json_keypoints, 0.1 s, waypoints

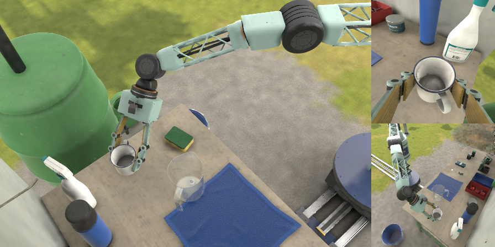R 1154 -540 87, 65 29 -70, 43 -90 2, 79. Camera 1305 96 1180, -31 -47 -83, -79 62 -6
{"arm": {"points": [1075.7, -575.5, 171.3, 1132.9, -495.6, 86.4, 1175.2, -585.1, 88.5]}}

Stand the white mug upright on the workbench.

{"arm": {"points": [1072.6, -577.0, 138.1, 1134.9, -499.9, 57.4, 1171.8, -579.6, 57.5]}}
